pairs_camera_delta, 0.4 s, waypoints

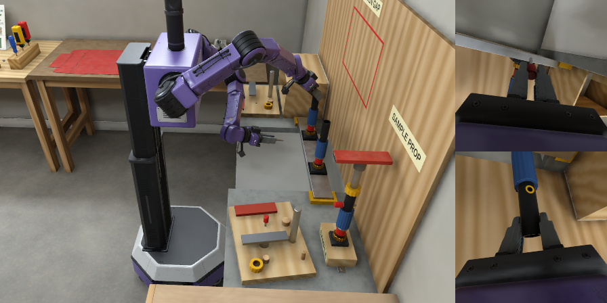R 381 -243 1603, 61 45 66, -38 -56 73, 30. L 203 -56 1708, 92 11 39, -28 -50 82, 16. Base. Camera 1808, 1 -80 -60

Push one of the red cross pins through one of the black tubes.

R: position x=+0 y=+0 z=+0 rotation rx=+0.1 ry=+0.0 rz=+0.0 grip=-30 | L: position x=+70 y=-139 z=-68 rotation rx=+6.0 ry=+22.7 rz=-2.9 grip=-16 | base forward=+0 left=+0 turn_left=+0.0
